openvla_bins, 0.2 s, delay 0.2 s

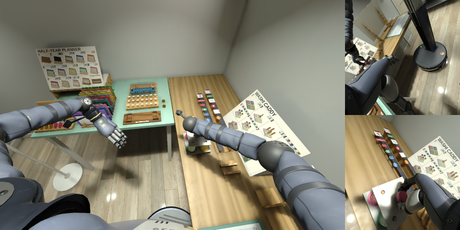R 152 106 796, 0 64 77, 78 -48 40, 24, tips 7 25 124, 24 62 125, 7 67 126, -10 40 60, -21 40 54. L -325 130 712, 0 64 77, -83 -43 36, 96, tips 15 34 108, 21 -127 110, 4 -128 111, -12 -128 107, -30 -123 86. Base. Head 12 50. Camera 799, 0 -64 -77

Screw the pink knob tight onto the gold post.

128 128 128 127 153 157 23 129 128 128 128 128 128 128 127 127 128 129 127 128 128 128 128 128 128 128 128 128 255 128 128 128 128 128 128 128 128 128 128 128 128 128 128 128 128 128 128 128 128
